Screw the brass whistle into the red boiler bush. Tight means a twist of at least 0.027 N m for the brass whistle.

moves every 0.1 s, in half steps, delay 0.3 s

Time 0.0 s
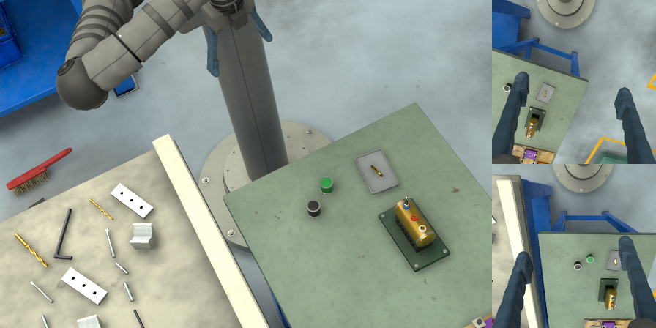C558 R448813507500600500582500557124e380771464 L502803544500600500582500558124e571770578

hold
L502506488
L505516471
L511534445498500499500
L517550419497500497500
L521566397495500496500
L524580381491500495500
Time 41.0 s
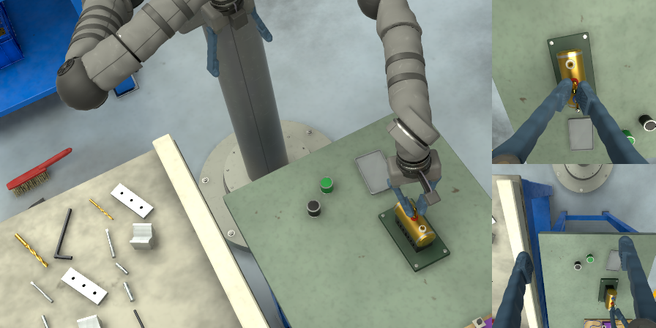C558 R448813507500600500582500557124e380771464 L533869435502599489401504511007e524800525

L500502500504642485500
L500502500503642484500
L500502500503642484500
L500502500504644485500
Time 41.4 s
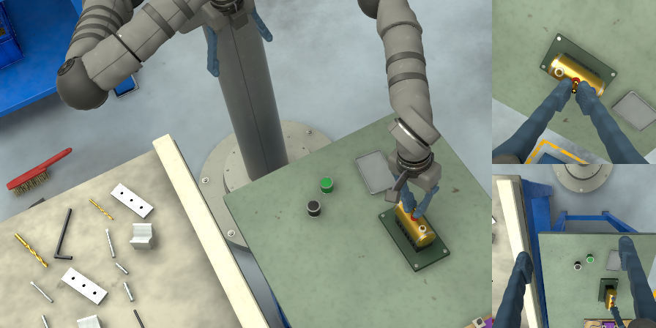C558 R448813507500600500582500557124e380771464 L533869435502599489442510581007e524799525

L500502500505644484500
L500502500504636485505
L500502500503596490500
L500502500502552494500
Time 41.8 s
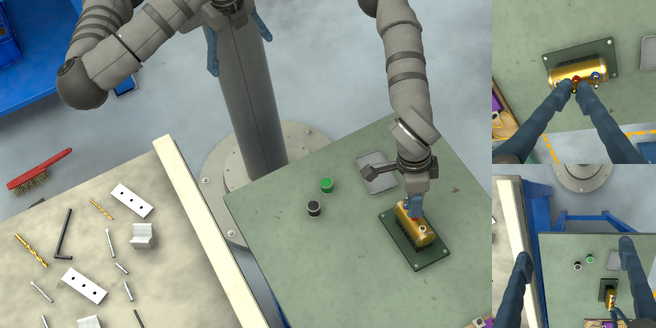C558 R448813507500600500582500557124e380771464 L533869435502599489521510597007e523798525

hold
L500500500500498500500
L500498500499456504500
L500498500497410510500
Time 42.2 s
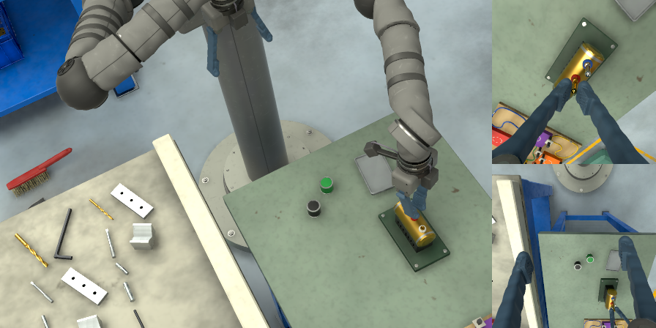C558 R448813507500600500582500557124e380771464 L533869435502599490567506574012e522798524

L500500500497376513500
L500500500496362515500
L500500500496358515500
L500500500496358515500
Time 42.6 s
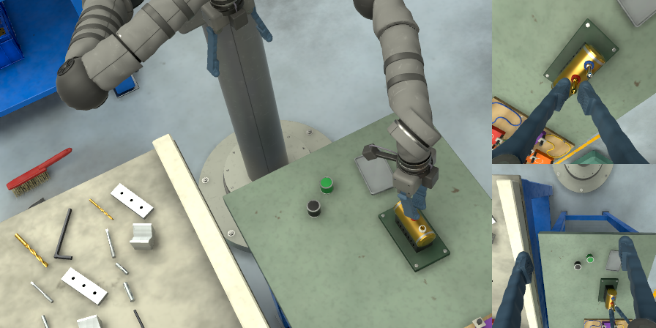C558 R448813507500600500582500557124e380771464 L532869435502599490542508590012e522798524

L502500501496356515500e507510503
L500500500496356515500
L500500500495356516500
L501500498496358515500
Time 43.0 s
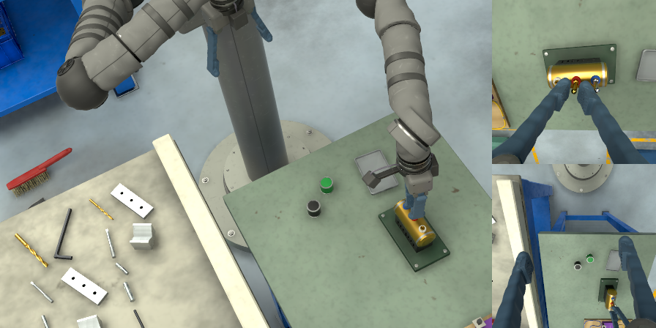C558 R448813507500600500582500557124e380771464 L533869435502599489463511592012e523799525

L501500498496358515500
L498500499496358515500
L500500500496356515500
L502500501496356515500
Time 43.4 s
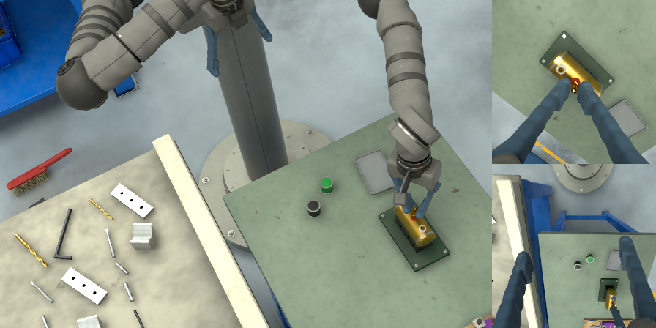C558 R448813507500600500582500557124e380771464 L533869435502599489406506535012e524800525

L500500500496356515500
L498500499496358515500
L500500500496358515500
L500500500496358515500
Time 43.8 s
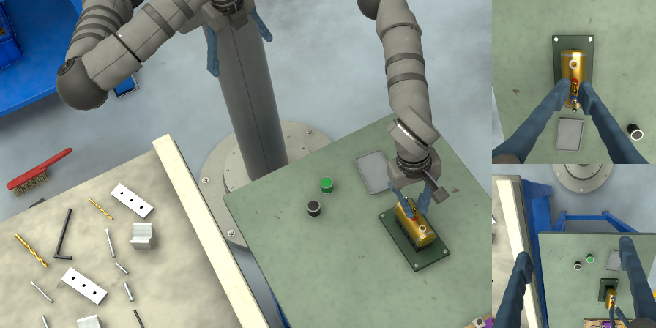C558 R448813507500600500582500557124e380771464 L533869435503599489411498454012e524801525

L500500500496356515500
L500500500496356515500
L500500500496356515500
L500500500496358515500
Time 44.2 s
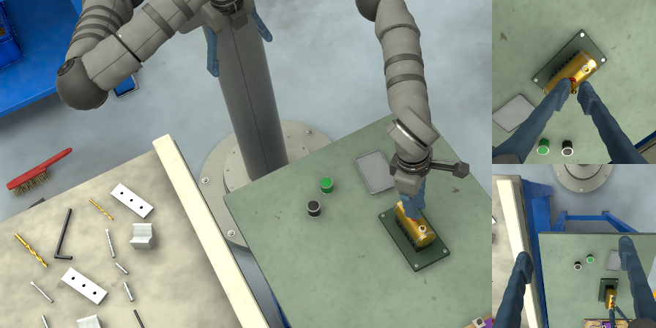C558 R448813507500600500582500557124e380771464 L533869435503599489474491404012e523801525

L500500500495358516500
L500500500495358516500e497512500
L500500500496356515500
L499502502497356516500
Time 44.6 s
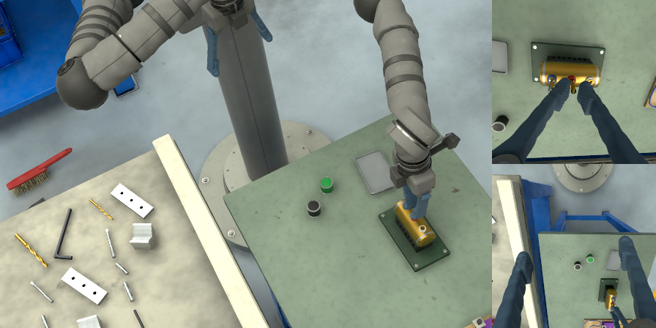C558 R448813507500600500582500557124e380771464 L533869435503599490554490416012e522802524

L499500502497356516500
L500500503496364515500
L502500501497404510500
L500500500498448506500
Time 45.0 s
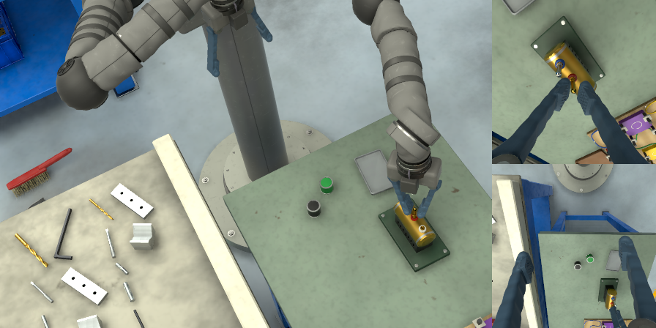C558 R448813507500600500582500557124e380771464 L532869435503599490598496483012e521803524

hold
hold
hold
hold
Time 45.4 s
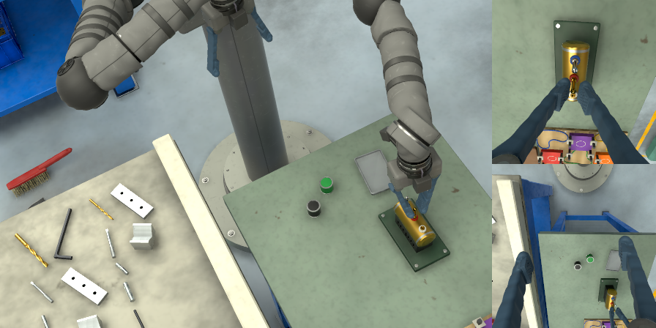C558 R448813507500600500582500557124e380771464 L533869435502599490594501535012e522804524

L500500500500500500495
hold
hold
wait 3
L501500498501524496500
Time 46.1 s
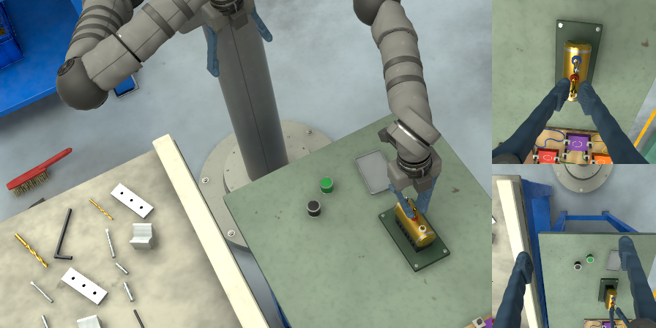C558 R448813507500600500582500557124e380771464 L532869435502599490593502536007e522804525

L501500498502568491500
L500500500503610487500
L500500500504632485500
L500500500504640485500
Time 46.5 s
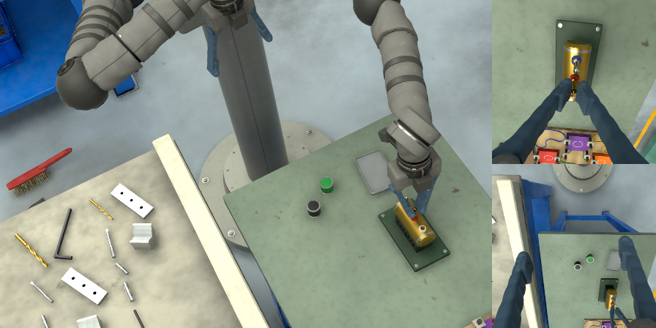C558 R448813507500600500582500557124e380771464 L532869435502599490596501529007e521803524

L500500500504642485500
L500500500504644485500
L500500500504644485500
L500500500504644485500
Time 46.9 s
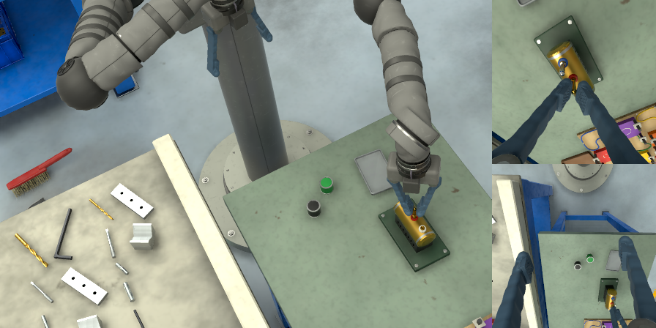C558 R448813507500600500582500557124e380771464 L533869435503599490590493457007e522802525

L500500500503644484500
L500500500503642484500
L500500500503642484500
L500500500504642483500
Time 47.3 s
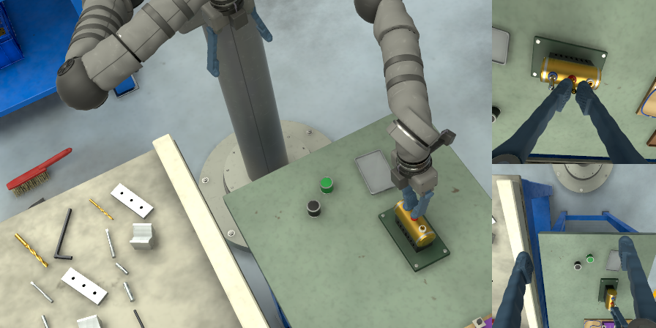C558 R448813507500600500582500557124e380771464 L533869435503599490528489405007e523801525

L500500500505644484500
L500500500505644484500
L500500500504644485500
L500500500504644485500
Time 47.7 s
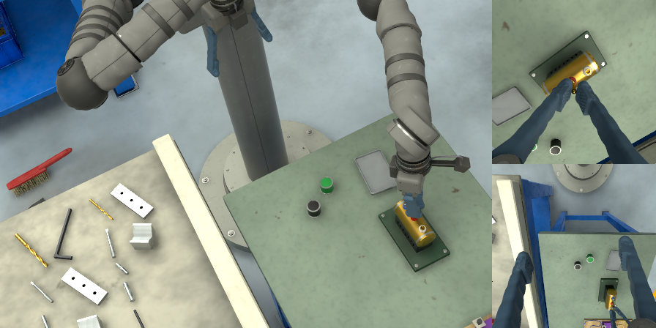C558 R448813507500600500582500557124e380771464 L533869435503599489448492415007e524801525

L500500500504642485500e506504502
L500500500504642485500
L500502500504642485500
L500502500504644485500
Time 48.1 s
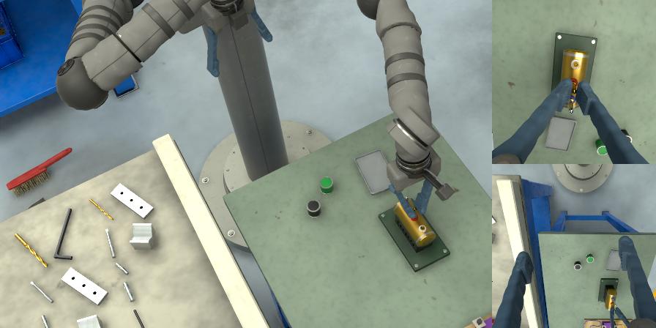C558 R448813507500600500582500557124e380771464 L533869435503599489402501481007e524800525

L500502500503644484500
L500500500503644484500
L500500500504644485500
L500500500504644485500
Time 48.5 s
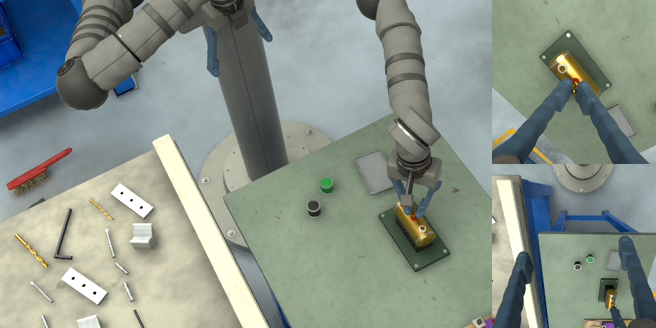C558 R448813507500600500582500557124e380771464 L532869435502599489420508559007e523800525

L500500500504642485500
L500500500503642484500
L500500500503642484500
L500500500503618487505
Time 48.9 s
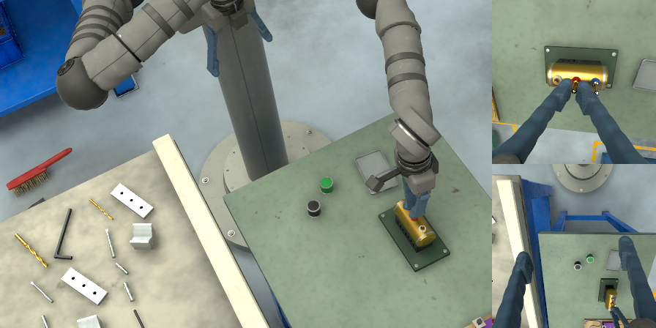C558 R448813507500600500582500557124e380771464 L532869435502599489490511599007e523799525

L500500500502576491500
hold
hold
hold
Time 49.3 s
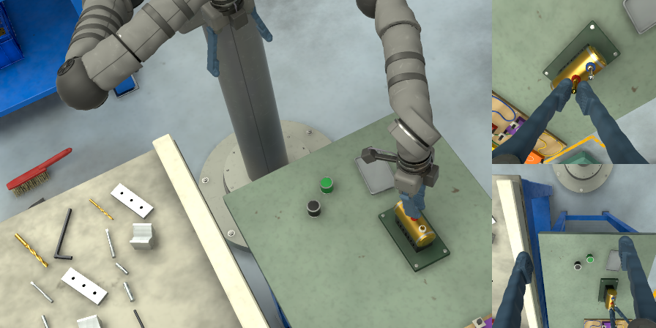C558 R448813507500600500582500557124e380771464 L532869435502599490561507579007e523798525

hold
L502500501500476503500
L502500501499434507500
L500502500498398512500
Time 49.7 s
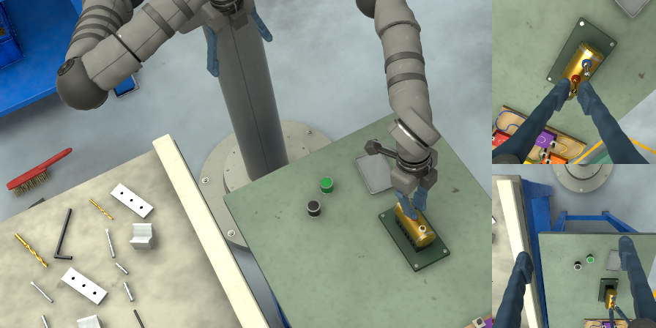C558 R448813507500600500582500557124e380771464 L532869435502599489568506573012e523798525

L500502500497376513500
L498500499497368513500
L500500500496366515500
L500500500496366515500
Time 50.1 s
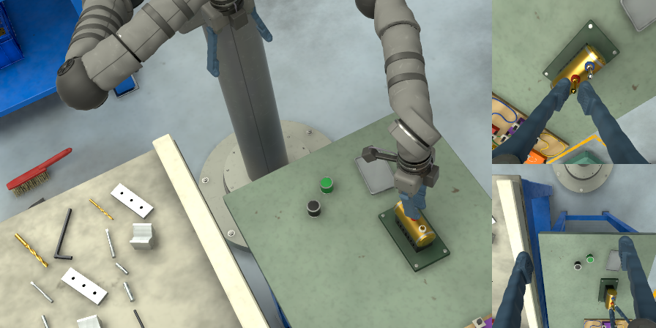C558 R448813507500600500582500557124e380771464 L533869435502599490536509593012e522798524

L501500498496366515500
L500500500496366515500
L498500499496366515500e506510502
L500500500497366513500
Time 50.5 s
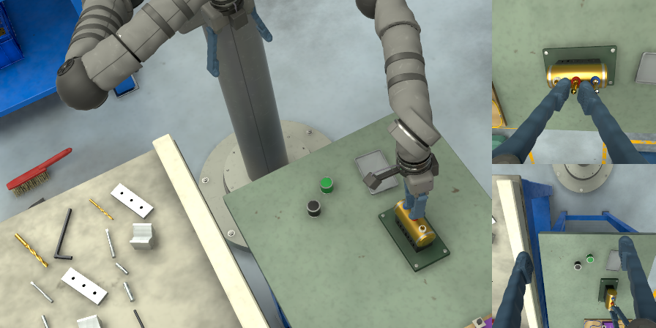C558 R448813507500600500582500557124e380771464 L533869435502599489461511591012e523799525

L500500500496364515500
L500500500497364513500
L502500501496366515500
L500500500496366515500
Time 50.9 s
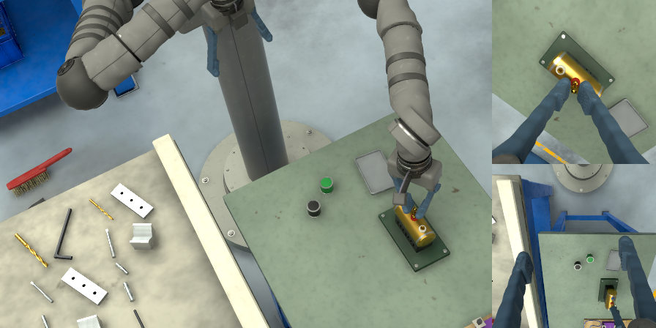C558 R448813507500600500582500557124e380771464 L533869435502599489407506537012e524800525

L500500500496366515500
L500500500497366513500
L500500500497366513500
L498500499497366513500
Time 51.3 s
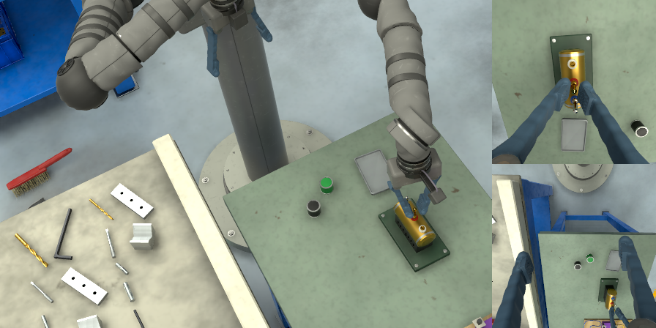C558 R448813507500600500582500557124e380771464 L533869435503599489408498461012e525801525

L500500500496364515500
L500500500496364515500
L502500501496366515500
L500500500496366515500
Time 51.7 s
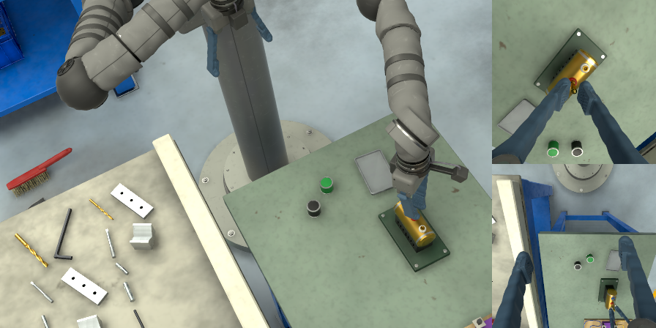C558 R448813507500600500582500557124e380771464 L533869435503599489462491408012e523801525

L500500500496366515500
L500500500496366515500
L500500500497366513500
L500500500497366516500
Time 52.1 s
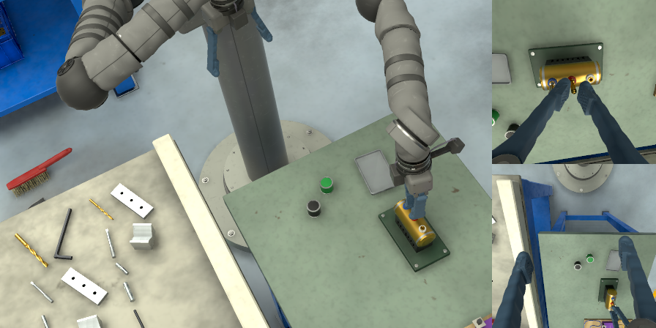C558 R448813507500600500582500557124e380771464 L533869435503599489538489408012e523802525

L500500500497364516500e488510496
L500500500497388513500
L500500500499430507500
hold
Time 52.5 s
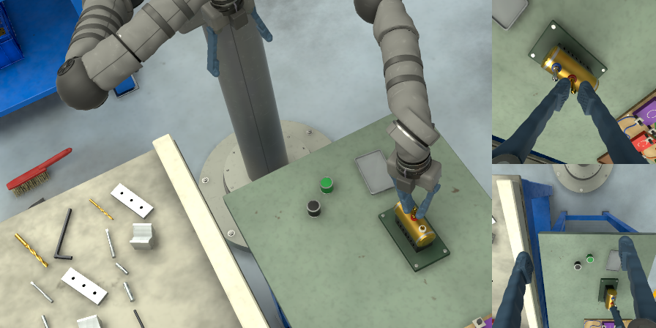C558 R448813507500600500582500557124e380771464 L533869435503599490592494462012e522802524

L500500500500490500500
L500500500
hold
hold
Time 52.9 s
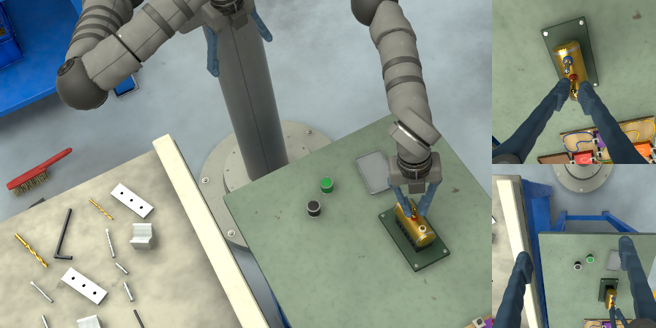C558 R448813507500600500582500557124e380771464 L533869435502600490600498501012e520803524

L500502500500500500488
hold
L500500500
hold
hold
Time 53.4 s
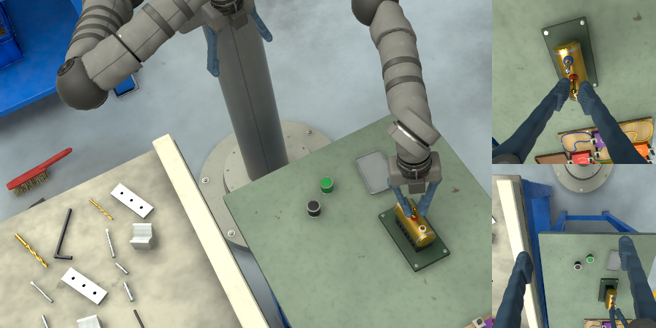C558 R448813507500600500582500557124e380771464 L533869435503599490600497502012e521803524

hold
L500498500500508500500
L500498500501542496500
L500498500502584491500
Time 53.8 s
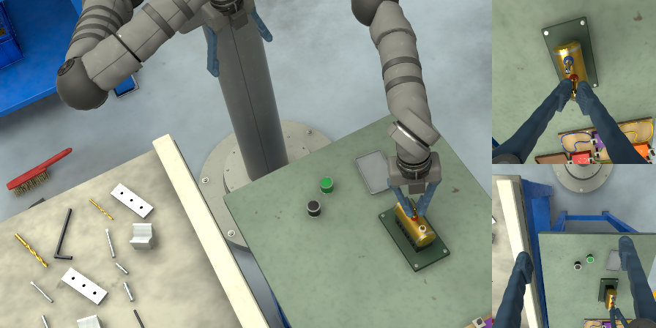C558 R448813507500600500582500557124e380771464 L533869435503599490600497502006e521803524

L500498500503614487500
L500498500503622487500
L500498500502602488500
L500498500502578491500
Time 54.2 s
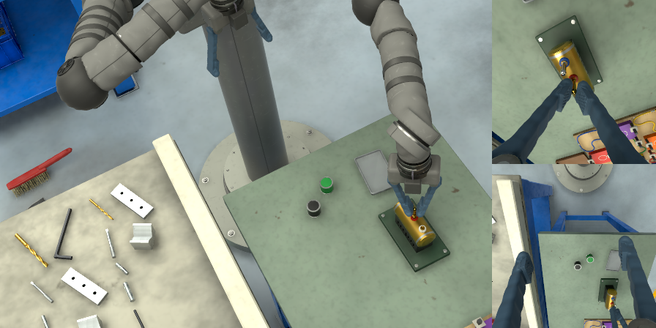C558 R448813507500600500582500557124e380771464 L532869435503599490593494465006e521803524

L500498500501558493500
L500500500501548493500
L500500500499488502500
hold
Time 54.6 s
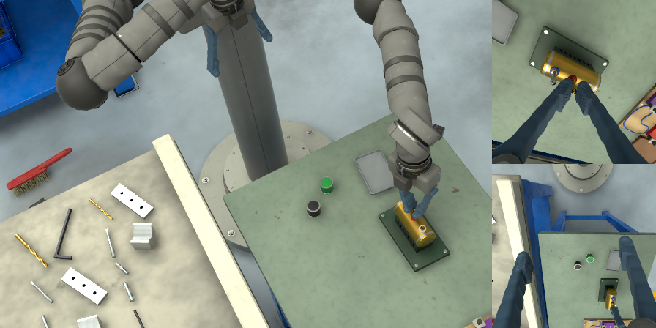C558 R448813507500600500582500557124e380771464 L532869435503599490563490423006e522802525

hold
hold
hold
L499500502501540496500
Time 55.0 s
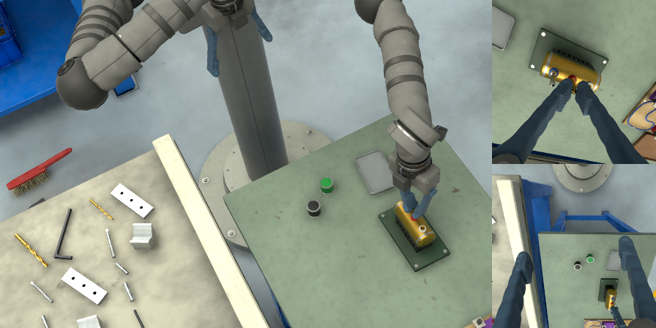C558 R448813507500600500582500557124e380771464 L533869435503599490567490426006e522803525

L499500502502584491500
L499500502504616488500
L500500500504628485500
L500500500504630485500
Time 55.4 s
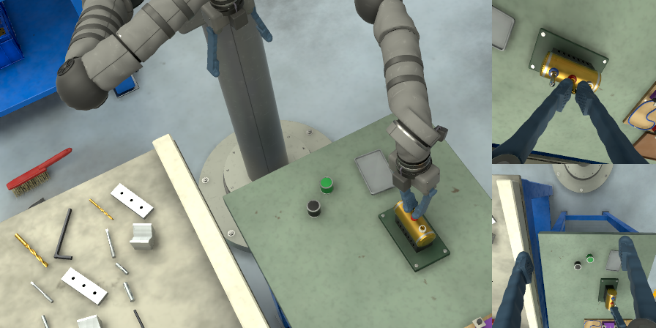C558 R448813507500600500582500557124e380771464 L532869435503599489552490415006e523802525

L500500500504632485500
L500500500504632485500
L500500500503632484500
L500500500501632486500
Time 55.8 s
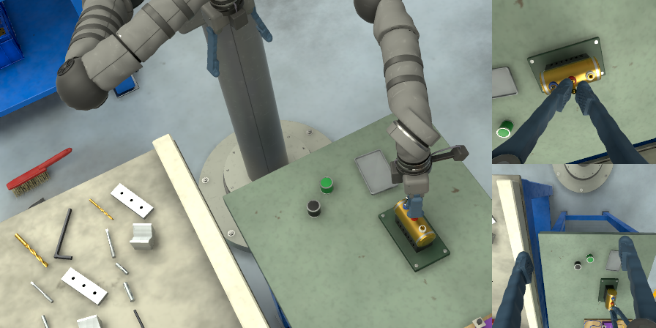C558 R448813507500600500582500557124e380771464 L532869435502599490481491402006e522801524

L500500500503632487500
L500500500504632485500
L500500500504632485500
L500500500504632485500
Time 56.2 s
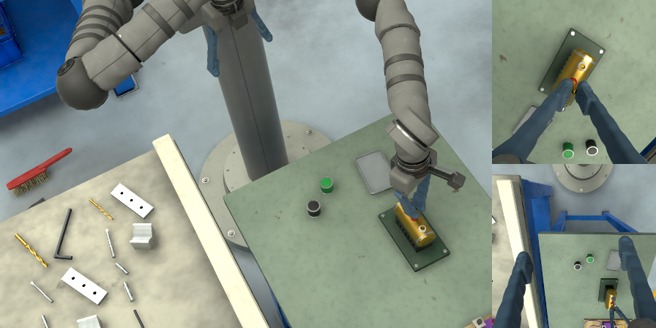C558 R448813507500600500582500557124e380771464 L532869435503599489418496443006e523801525

L500500500504630485500
L500500500504630485500
L500500500504630485500
L500500500503632487500
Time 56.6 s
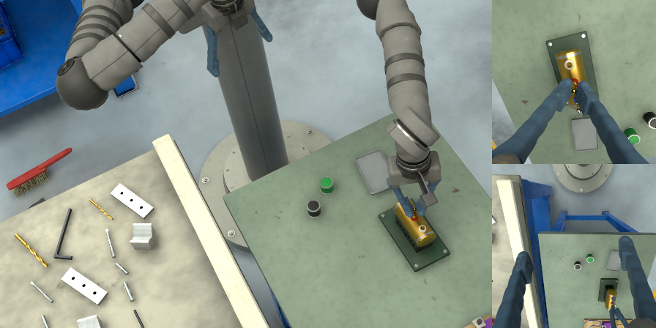C558 R448813507500600500582500557124e380771464 L532869435503599489401504515006e523800525

L500500500503632487500
L500500500504632485500
L500500500504626485500
L500500500503606487500
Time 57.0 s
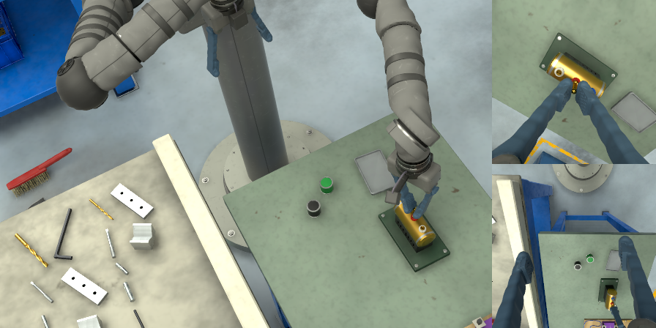C558 R448813507500600500582500557124e380771464 L532869435502599489439510579006e524799525

L499498502502580491500
L499500502501546496500
L499498502501522498500
hold
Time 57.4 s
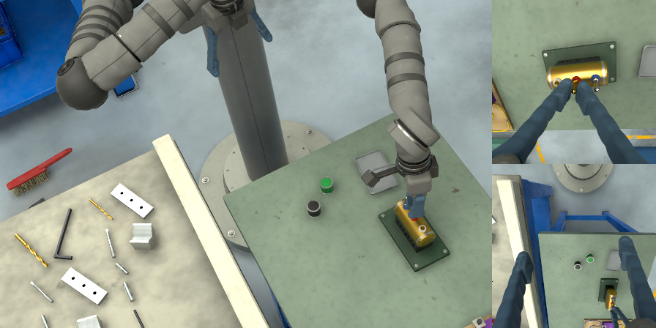C558 R448813507500600500582500557124e380771464 L533869435503599489498511599006e523798525

hold
hold
hold
L500498500501534496500
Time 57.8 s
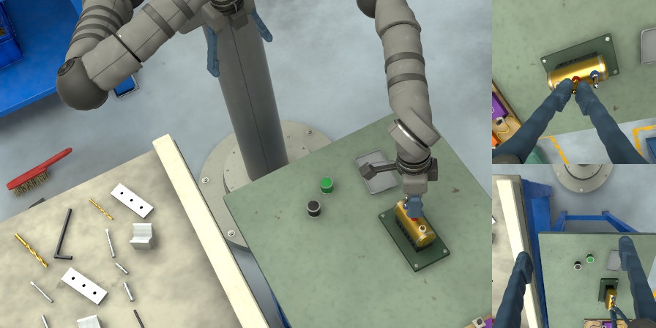C558 R448813507500600500582500557124e380771464 L532869435502599489508510599006e523798525

L500498500501566493500
L500498500502592491500
L500500500503598490500
L500500500502588491500
L500498500502570491500
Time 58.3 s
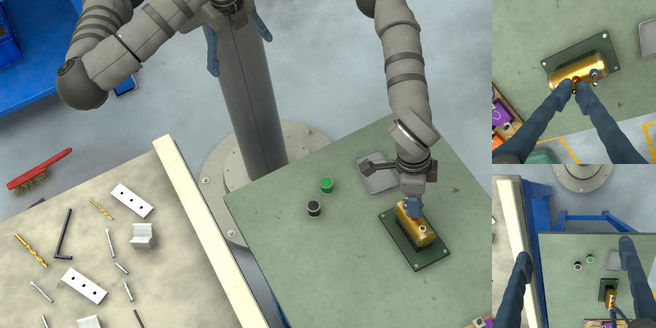C558 R448813507500600500582500557124e380771464 L532869435503599489530509595006e523798525

L500500500501542496500
L500500500500522497500
hold
hold
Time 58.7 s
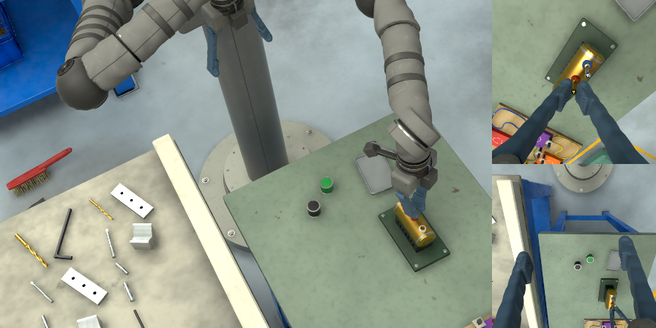C558 R448813507500600500582500557124e380771464 L532869435502599490571506570006e523798524

hold
hold
L500500500500500500510
L500500500500500500507
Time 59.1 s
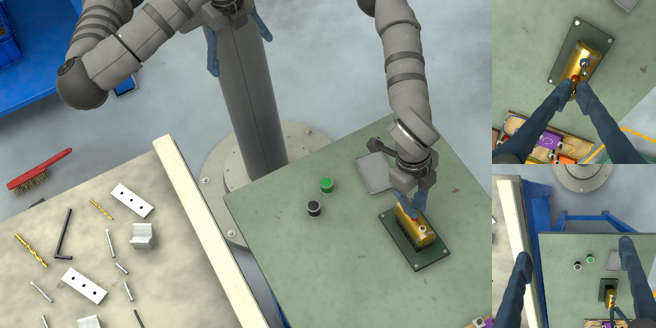C558 R448813507500600500582500557124e380771464 L532869435503599489575505566006e523797525

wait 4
L500494500
L499484502
L499466504e518486507
L498446512
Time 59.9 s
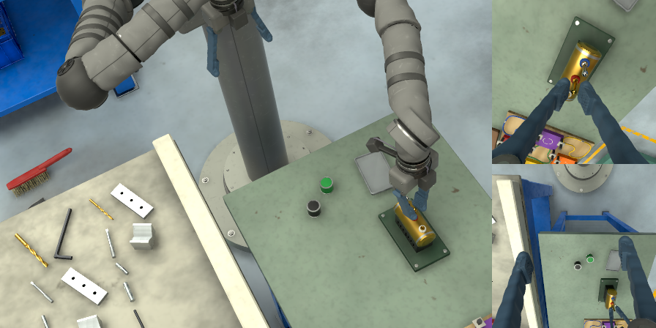C558 R448813507500600500582500557124e380771464 L532869435503599489575505566013e523797525

L495428522500500500532
L492414535
L488414544
L488422547
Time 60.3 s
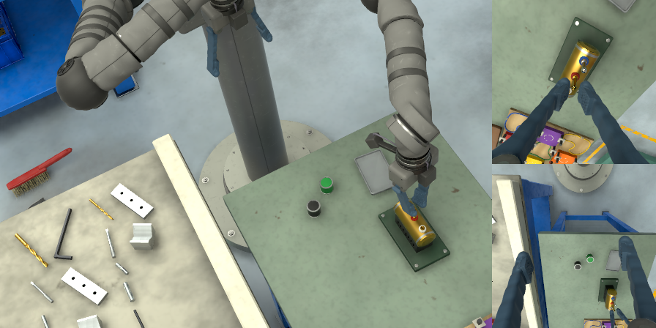C558 R448813507500600500582500557124e380771464 L532863436503599489575505566013e528793527

L489440542
L493460531
L495478519
hold
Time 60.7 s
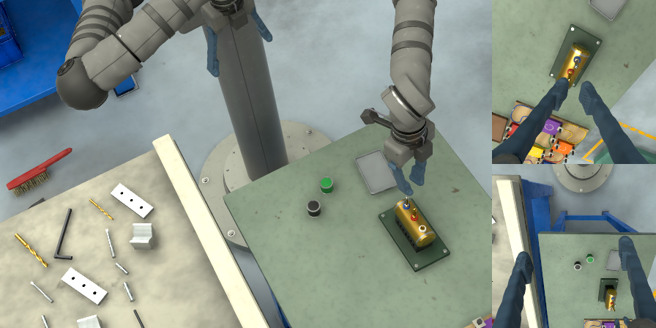C558 R448813507500600500582500557124e380771464 L530850443503599489575505566040e539784534

hold
hold
hold
hold
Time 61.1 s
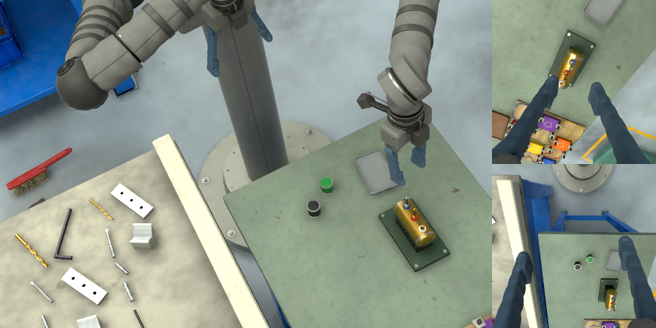C558 R448813507500600500582500557124e380771464 L530846446503599489575505566045e541782535

hold
hold
hold
hold
